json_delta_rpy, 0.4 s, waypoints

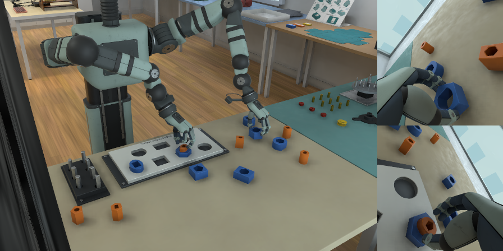R 459 93 64, 1 1 -100, 87 49 2, 34, tips 12 16 105, 20 62 106, 5 62 105, -8 34 54. L 475 413 36, 0 0 -100, -96 -29 0, 42, tips 13 -13 105, 21 -68 106, 5 -68 105, -8 -34 53. Base. Camera 1344 -406 698, -75 44 -49, 50 87 1

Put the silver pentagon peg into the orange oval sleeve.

{"right": {"position": {"x": -7.6, "y": -70.6, "z": 23.4}, "rotation": {"roll": -0.1, "pitch": 0.0, "yaw": 8.8}, "grip": 0.43, "thumb": {"thumb_x": 0.1, "thumb_y": -0.6, "thumb_z": 0.0}, "index": {"index_x": 0.0, "index_y": 0.2, "index_z": 0.0}, "middle": {"middle_x": 0.0, "middle_y": 0.2, "middle_z": 0.0}, "ring": {"ring_x": 0.0, "ring_y": 0.3, "ring_z": 1.4}}, "left": {"position": {"x": -17.8, "y": -50.4, "z": 43.5}, "rotation": {"roll": -1.5, "pitch": -0.6, "yaw": -19.1}, "grip": 0.34, "thumb": {"thumb_x": 3.9, "thumb_y": -36.2, "thumb_z": -11.9}, "index": {"index_x": -2.6, "index_y": 21.5, "index_z": -4.5}, "middle": {"middle_x": 0.0, "middle_y": 20.0, "middle_z": -6.0}, "ring": {"ring_x": 0.0, "ring_y": 0.0, "ring_z": -1.9}}, "base": {"forward": 0.4, "left": -0.5, "turn_left": 0.0}}
